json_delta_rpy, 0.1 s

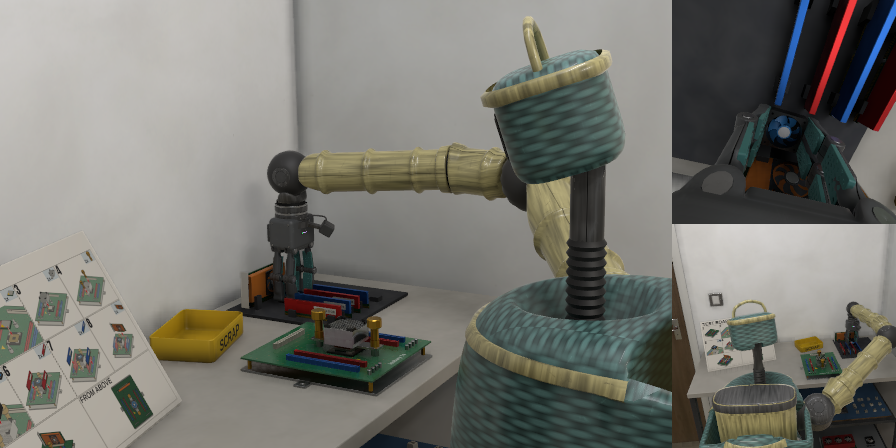R 859 -540 31, 0 0 -100, -3 100 0, 46. Base. Camera -400 1155 642, 55 -81 -22, -83 -56 -3

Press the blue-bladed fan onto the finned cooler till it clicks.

{"arm": {"position": {"x": -0.1, "y": 0.6, "z": 12.1}, "grip": 0.33}}
